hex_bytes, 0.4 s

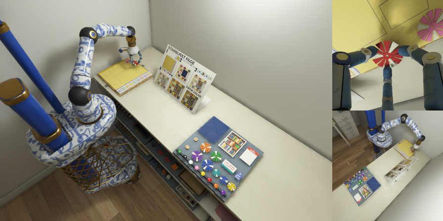R -249 916 1209, 0 100 0, 28 0 96, 44, tips 0 -29 146, 26 15 147, -27 15 146. Base. Camera 983, 0 79 62, 100 0 0

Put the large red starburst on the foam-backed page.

7E982E93B8007FF81DCB0800800800800800800800800800800800800
